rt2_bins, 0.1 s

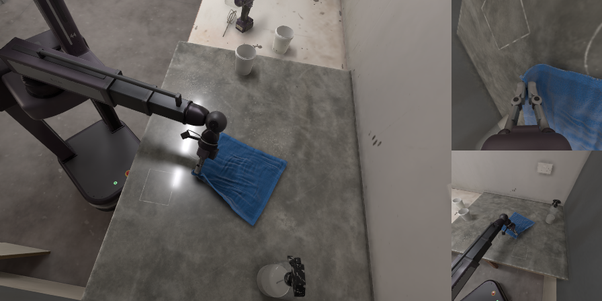R 708 214 958, 21 -59 -78, -25 74 -63, 3. Camera 1000 -11 1809, -30 37 -88, 68 73 8

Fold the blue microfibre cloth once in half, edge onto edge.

0 123 142 134 118 124 128 252
